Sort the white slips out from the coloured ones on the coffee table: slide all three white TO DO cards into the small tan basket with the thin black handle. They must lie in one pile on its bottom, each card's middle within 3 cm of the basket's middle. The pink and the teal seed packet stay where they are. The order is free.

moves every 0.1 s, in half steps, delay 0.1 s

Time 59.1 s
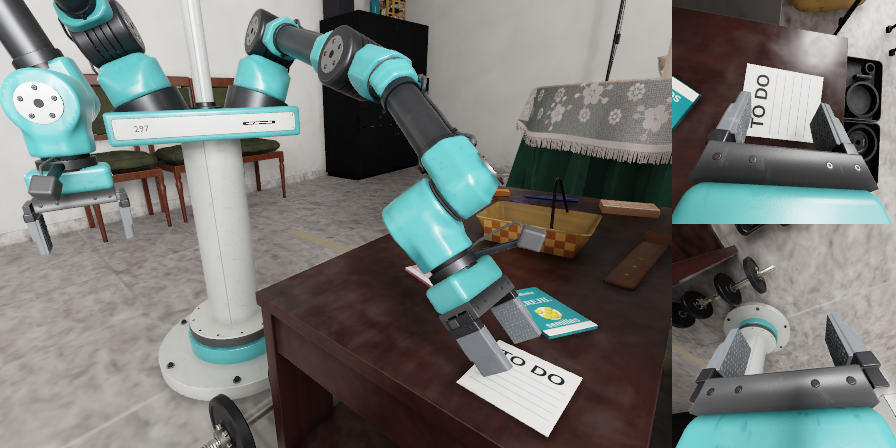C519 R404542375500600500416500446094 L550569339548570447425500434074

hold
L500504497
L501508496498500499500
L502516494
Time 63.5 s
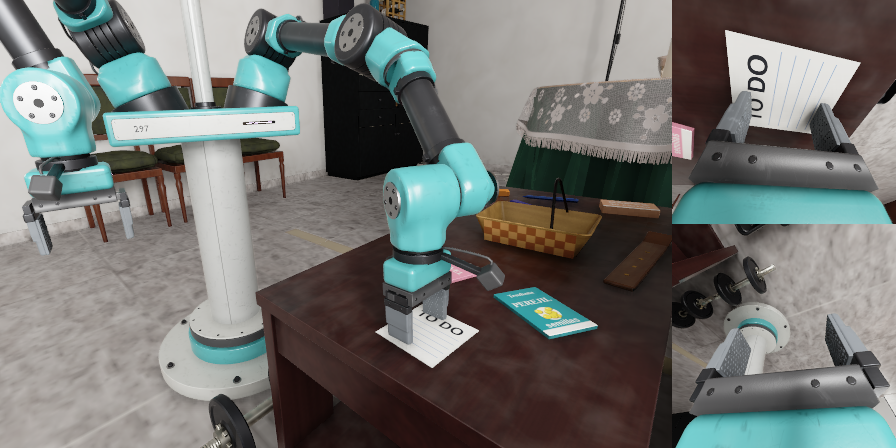C519 R404542375500600500416500446094 L527576365503600496424500435074

L475510529506522505500
L476510527503528503500
L476510527502530501500
L475510529502530501500
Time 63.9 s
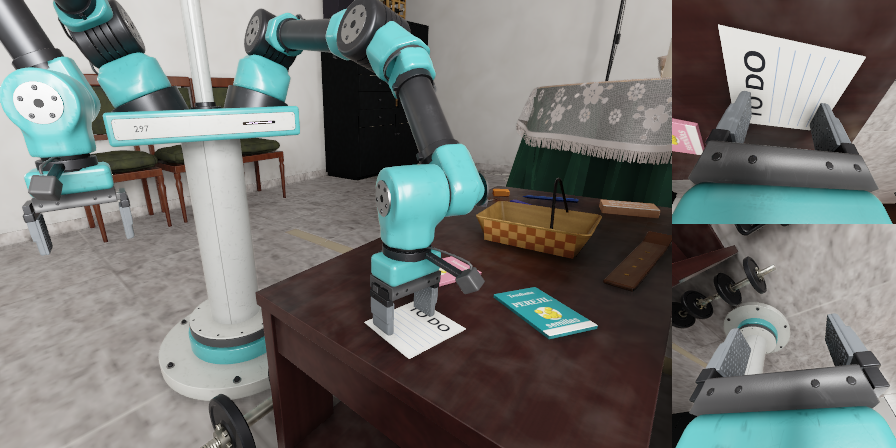C519 R404542375500600500416500446094 L523576370501600499414500449074

L475510529502532501500
L475510529502532501500
L476510527502532501500
L476510527502532501500
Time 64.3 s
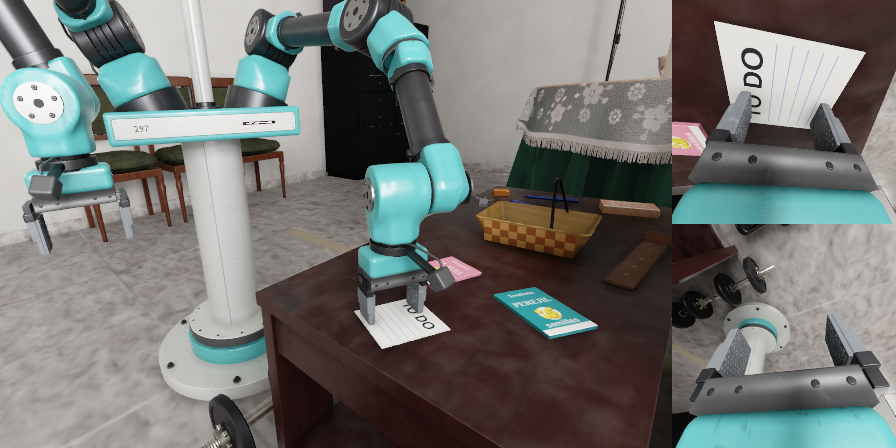C519 R404542375500600500416500446094 L518577375501600499404500471074

L475510529502532501500
L475510529502532501500
L476510527502532501500
L476510527502532501500
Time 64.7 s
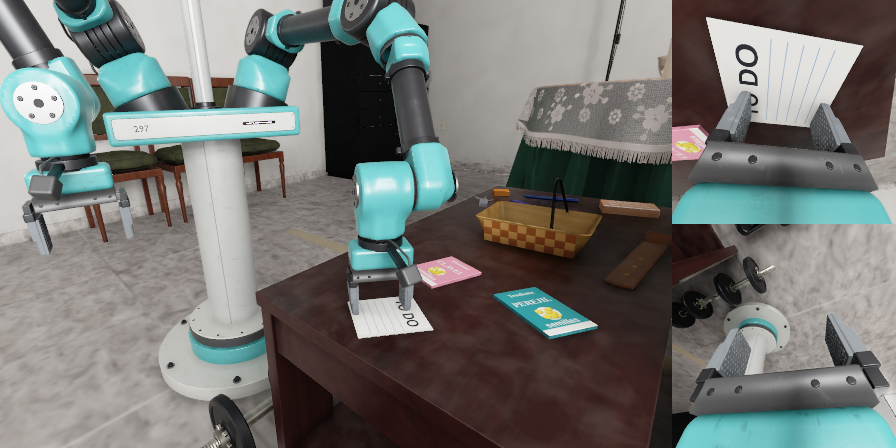C519 R404542375500600500416500446094 L514577380501600499400501493074

L476510527502532501500
L476510527502532501500
L475510529502532501500
L476510527502530501500
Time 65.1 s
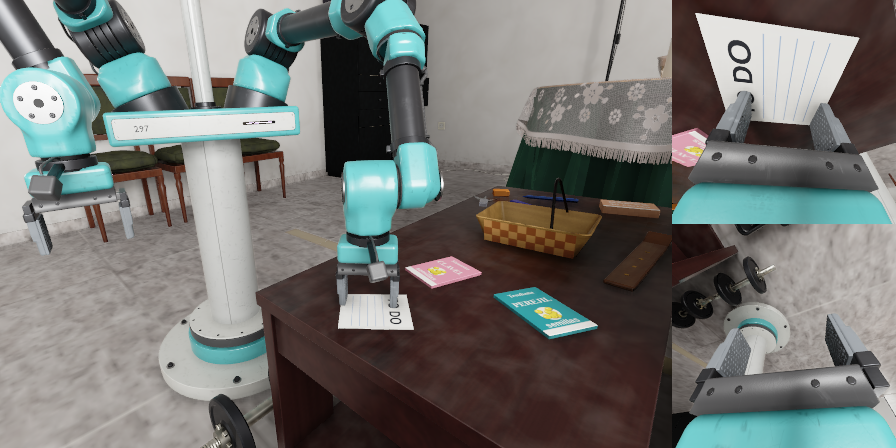C519 R404542375500600500416500446094 L509577385501600499402501520074

L478510529502532501500
L477510530502532501500
L476510527502532501500
L476510527502532501500
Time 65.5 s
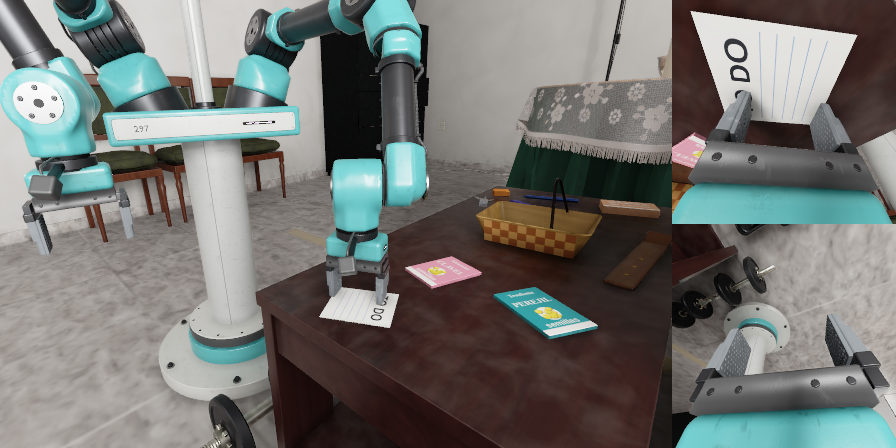C519 R404542375500600500416500446094 L506577389501600499408501539074

L476510527502532501500
L476510527502532501500
L476510527502532501500
L476510527502532501500
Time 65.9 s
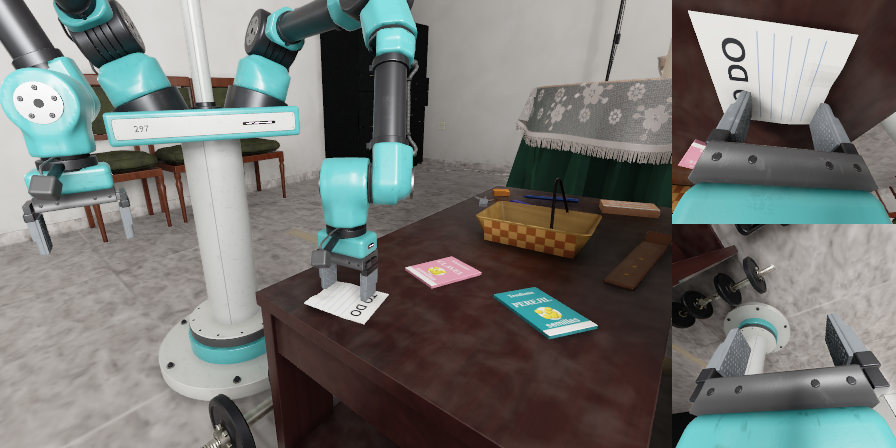C519 R404542375500600500416500446094 L501577394501600499420501559074

L479510524502530501500
L479510524503528503503
L483510520503522503500
L487510515502516501500
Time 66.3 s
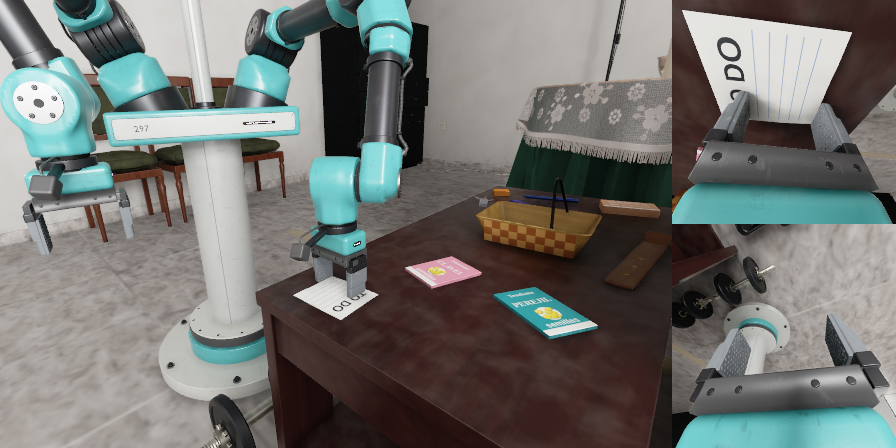C519 R404542375500600500416500446094 L498577398501600499434501575077

hold
L495510506
hold
hold
L496506505
